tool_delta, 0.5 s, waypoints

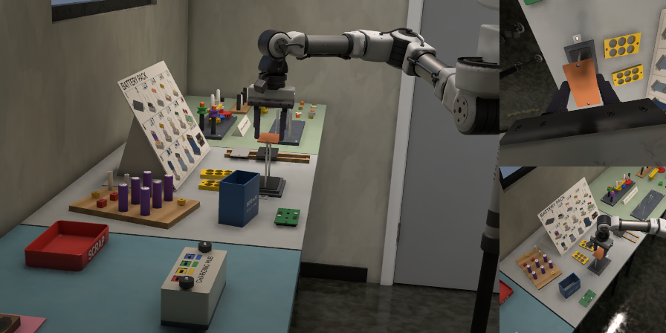R 66 404 1698, -1 100 -1, -99 0 14, 50. Base. Camera 548, 1 28 96, 100 -4 0

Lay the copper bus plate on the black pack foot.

R499500552500500500490
